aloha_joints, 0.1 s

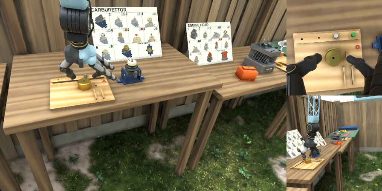R joints 20 72 4 101 -5 -13 80, 724 -173 70, 36 -3 -93, -8 -100 1, 66, tips 0 -46 171, 30 122 159, 0 44 174, -30 124 157. Torso joints 903. Camera -36 -156 503, 76 -30 -58, -31 -95 9
[0.344, 1.249, 0.070, 1.767, -0.084, -0.229, 1.400, 0.43, 0.000, -0.046, 0.171, 0.030, 0.122, 0.159, 0.000, 0.044, 0.174, -0.030, 0.124, 0.157, 0.903]

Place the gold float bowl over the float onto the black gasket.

[0.351, 1.256, 0.079, 1.765, -0.089, -0.236, 1.398, 0.44, 0.000, -0.046, 0.172, 0.030, 0.126, 0.155, 0.000, 0.044, 0.174, -0.030, 0.124, 0.157, 0.903]
